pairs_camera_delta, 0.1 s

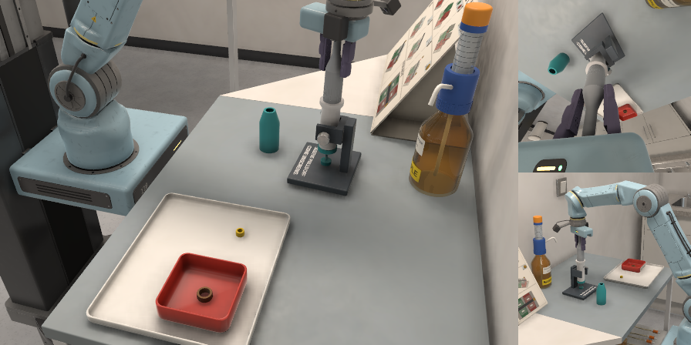R 134 -168 791, 0 81 59, 75 39 -54, 29. Camera 544, 0 -81 -59

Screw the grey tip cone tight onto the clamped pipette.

position x=-2 y=+2 z=-1 rotation rx=-0.3 ry=+9.6 rz=+6.7 grip=-29
